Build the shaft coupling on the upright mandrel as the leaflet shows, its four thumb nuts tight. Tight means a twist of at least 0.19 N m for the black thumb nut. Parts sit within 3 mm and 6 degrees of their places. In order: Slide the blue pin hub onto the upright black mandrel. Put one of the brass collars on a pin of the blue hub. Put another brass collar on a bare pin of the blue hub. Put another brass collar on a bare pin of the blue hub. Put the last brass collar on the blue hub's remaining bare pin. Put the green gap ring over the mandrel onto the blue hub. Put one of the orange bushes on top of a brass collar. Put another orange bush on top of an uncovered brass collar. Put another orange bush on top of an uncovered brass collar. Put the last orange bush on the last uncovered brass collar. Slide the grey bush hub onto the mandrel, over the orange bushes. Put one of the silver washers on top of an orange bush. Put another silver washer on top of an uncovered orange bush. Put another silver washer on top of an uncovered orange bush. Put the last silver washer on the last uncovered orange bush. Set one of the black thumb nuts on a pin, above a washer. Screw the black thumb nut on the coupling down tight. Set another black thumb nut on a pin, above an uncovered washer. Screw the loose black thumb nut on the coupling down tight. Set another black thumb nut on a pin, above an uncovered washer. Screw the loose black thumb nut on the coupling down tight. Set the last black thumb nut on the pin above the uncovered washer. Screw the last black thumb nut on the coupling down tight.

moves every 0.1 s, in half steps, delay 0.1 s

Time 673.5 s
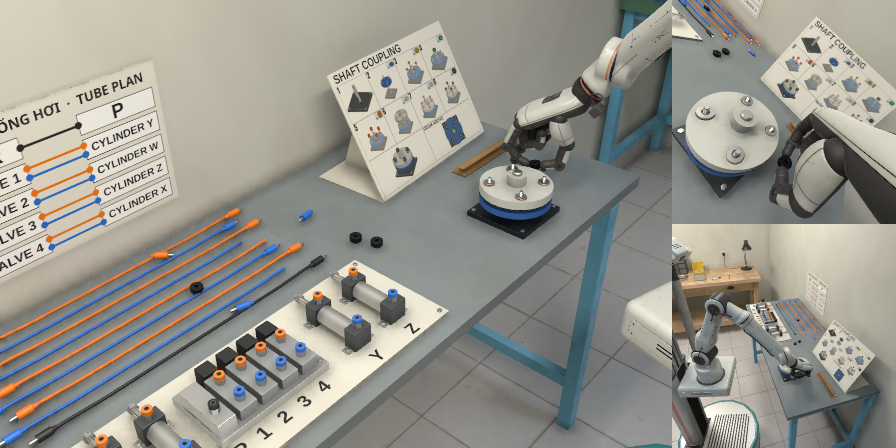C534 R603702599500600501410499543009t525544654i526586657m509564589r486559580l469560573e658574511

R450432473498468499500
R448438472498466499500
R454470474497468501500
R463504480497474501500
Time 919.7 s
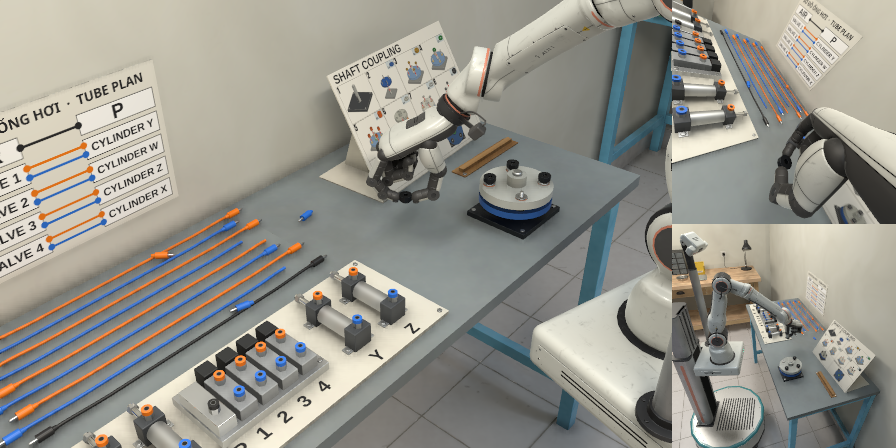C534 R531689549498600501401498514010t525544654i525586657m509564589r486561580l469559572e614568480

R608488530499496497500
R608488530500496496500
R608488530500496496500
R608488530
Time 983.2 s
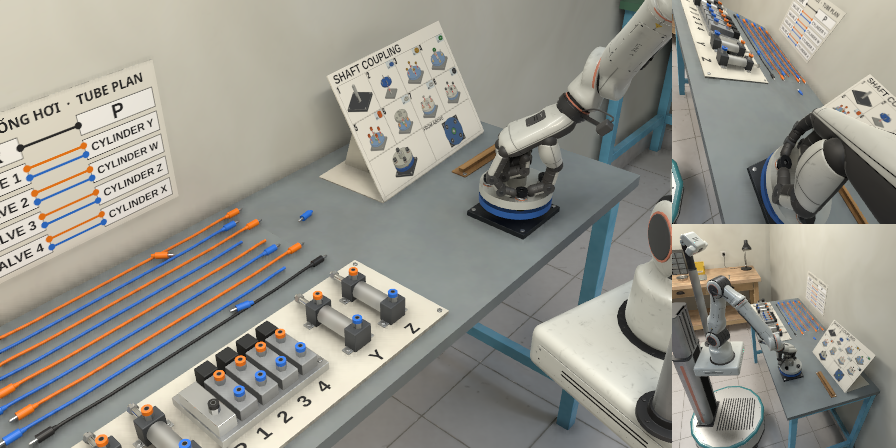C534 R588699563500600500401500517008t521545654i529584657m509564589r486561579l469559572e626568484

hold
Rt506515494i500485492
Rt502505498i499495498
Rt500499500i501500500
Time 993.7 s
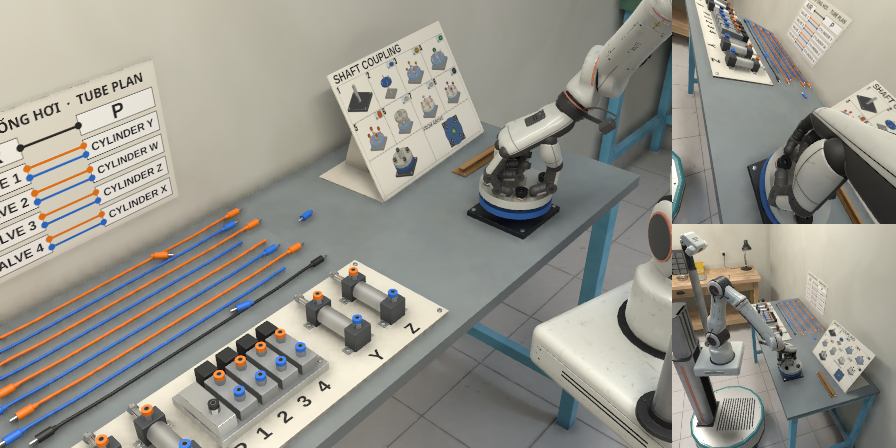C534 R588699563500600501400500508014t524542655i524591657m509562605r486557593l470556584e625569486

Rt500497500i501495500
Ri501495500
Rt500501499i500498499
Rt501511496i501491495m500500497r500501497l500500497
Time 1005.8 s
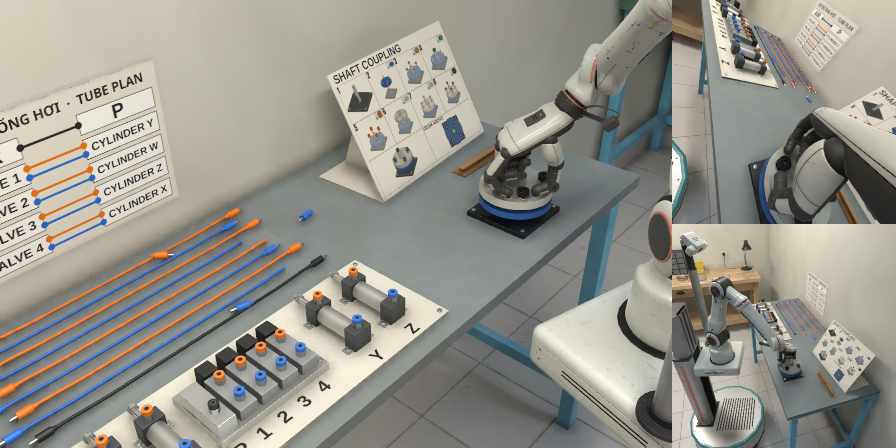C534 R588699563500600500400500500020t524537655i525594657m509562600r486557588l469556580e625569488

Rm500499503l500500502
Rr500500503l500500502
Rm500500501r500500503l501500502
R501488498t499494500i499506499l501500502
R500470500
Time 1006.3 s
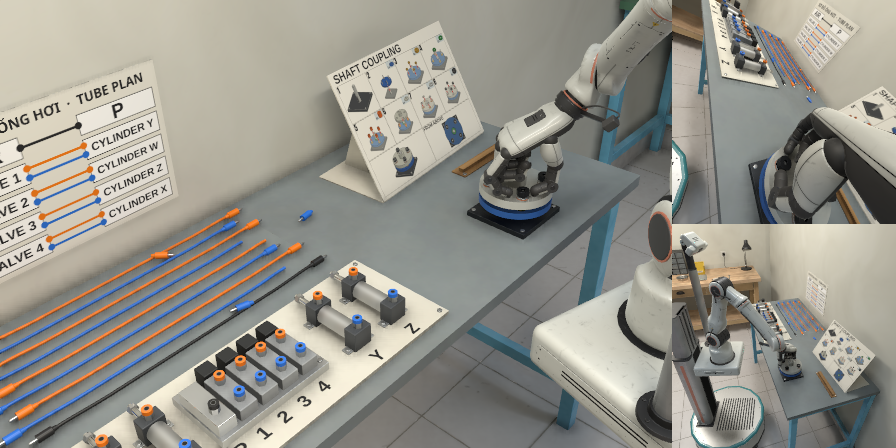C534 R588699563500600500400500500018t524539654i524594657m509561605r486557593l469556583e625569488

R500446513i499505500l500499501
R502426530
R502416546
R501414554l501500501
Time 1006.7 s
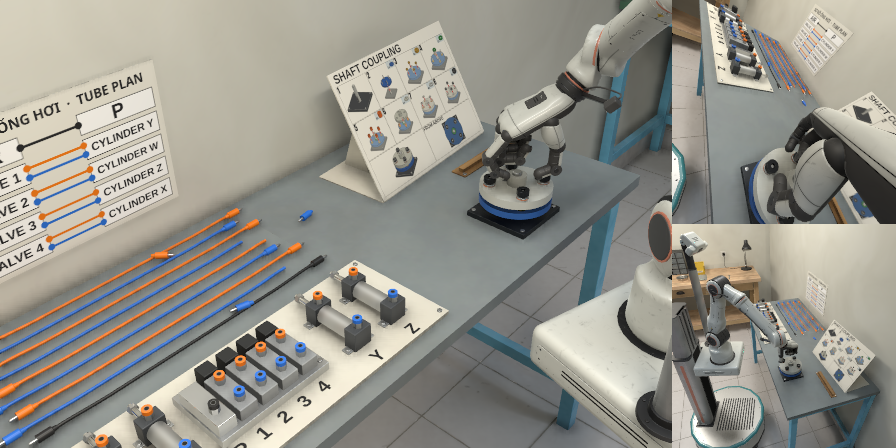C534 R588688566500600501400500500027t523533654i523600656m509562605r486557594l469555584e626568484

R501418556
R501420556
R502432548
R502448535
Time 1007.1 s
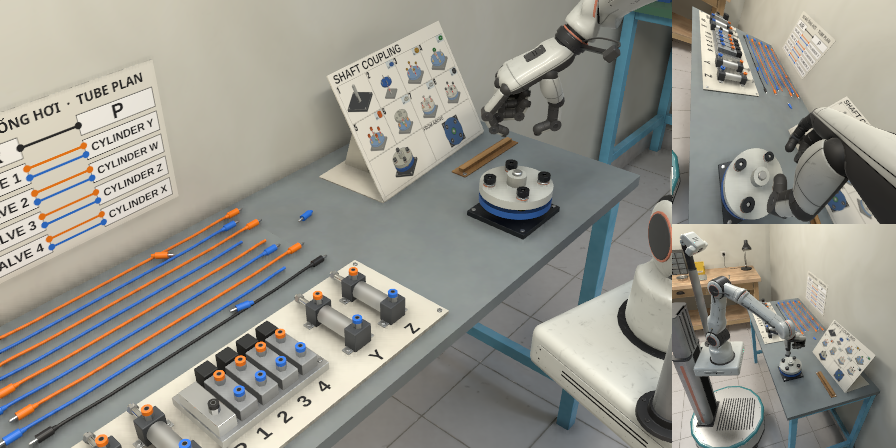C534 R589668580500600501400500500027t523533655i523600657m509562605r486557594l470555585e626569488

R501470520
hold
R500498500
hold
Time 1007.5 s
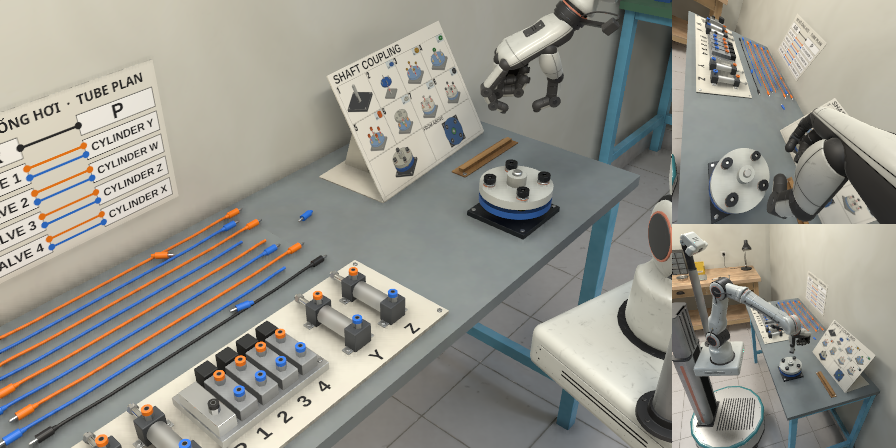C534 R589662584500600500400500500027t523533655i523600657m509562605r486557594l470555585e626570490

hold
hold
hold
hold
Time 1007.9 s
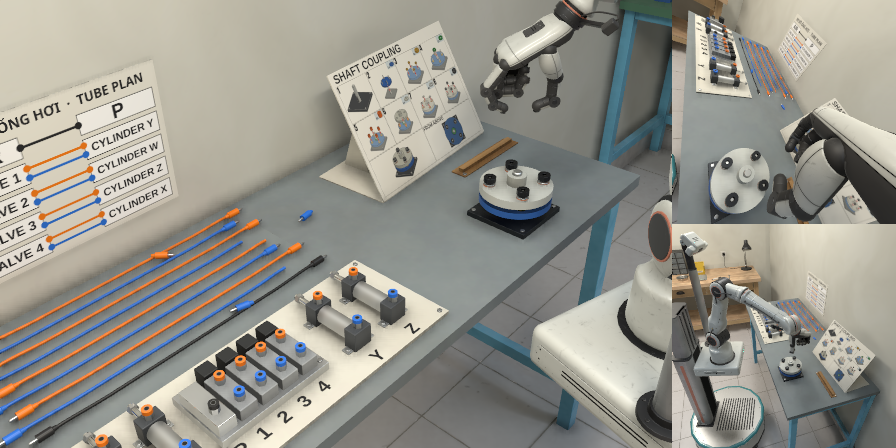C534 R589662584500600500400500500027t523533655i523600657m509562605r486557594l470555585e626570489

hold
hold
hold
hold
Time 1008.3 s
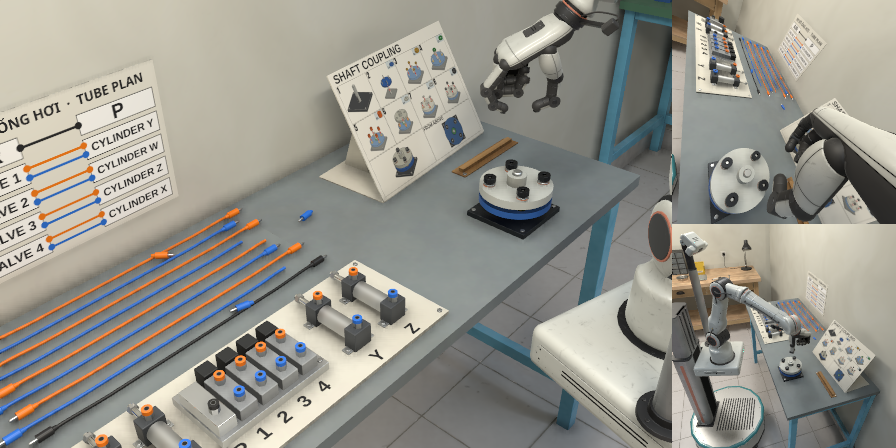C534 R589662584500600500400500500027t523533655i523600657m509562605r486557594l470555585e626570489

done
